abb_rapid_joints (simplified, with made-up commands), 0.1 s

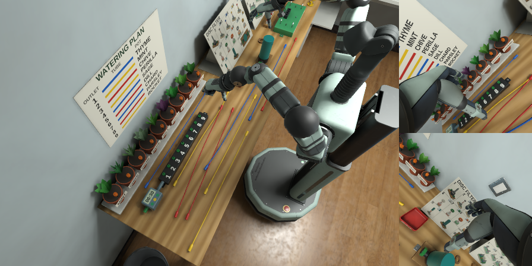R joints 170 40 36 102 61 -26 -37, 483 -287 347, 0 0 -100, 100 0 0, 81, tips 13 -10 103, 17 89 104, 3 85 105, -11 88 103. L joints 163 24 39 107 48 -22 -14, 505 169 308, 0 0 -100, -100 0 0, 61, tips 13 11 103, 13 -89 104, 5 -36 63, -9 -34 56. Torso joints 661. Base. Camera 255 766 1151, 23 -42 -88, -89 -46 -1
T_ROB_R: MoveAbsJ [169.9,40.4,36.1,101.8,61.3,-26.1,-37.1], v10, fine, tool0;
T_ROB_R: g_MoveTo 80.6;
T_ROB_R: Set_thumb [12.5,-10.3,103.3];
T_ROB_R: Set_index [17.2,89.0,104.2];
T_ROB_R: Set_middle [3.3,84.7,105.3];
T_ROB_R: Set_ring [-10.5,87.6,102.5];
T_ROB_L: MoveAbsJ [163.0,23.9,38.7,106.7,48.3,-22.1,-14.0], v10, fine, tool0;
T_ROB_L: g_MoveTo 60.6;
T_ROB_L: Set_thumb [12.7,10.6,103.2];
T_ROB_L: Set_index [12.8,-88.8,103.9];
T_ROB_L: Set_middle [4.8,-36.4,62.9];
T_ROB_L: Set_ring [-8.7,-34.0,55.9];
Set_torso [660.8];
Set_base [0.0,0.0,0.0];

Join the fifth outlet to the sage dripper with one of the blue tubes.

T_ROB_R: g_MoveTo 62.5;
T_ROB_R: Set_index [13.8,89.0,104.3];
T_ROB_R: Set_middle [4.3,38.8,73.3];
T_ROB_R: Set_ring [-8.5,34.6,74.5];
T_ROB_L: Set_thumb [12.6,10.3,103.3];
T_ROB_L: Set_index [12.7,-88.9,104.1];
T_ROB_L: Set_middle [4.8,-36.4,62.8];
T_ROB_L: Set_ring [-8.6,-34.0,55.7];
